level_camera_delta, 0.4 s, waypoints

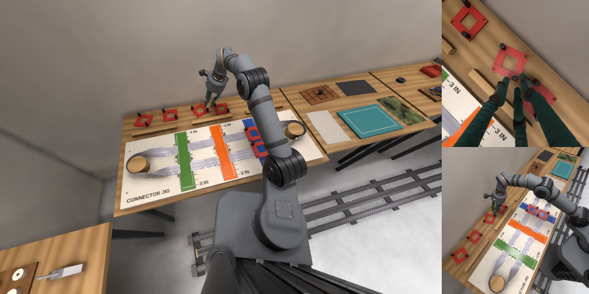R -74 621 681, -31 94 11, -16 -17 97, 28. Base. Camera 671, 0 86 52, 100 0 0

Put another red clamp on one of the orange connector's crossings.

R491545503501500500500 B500500500
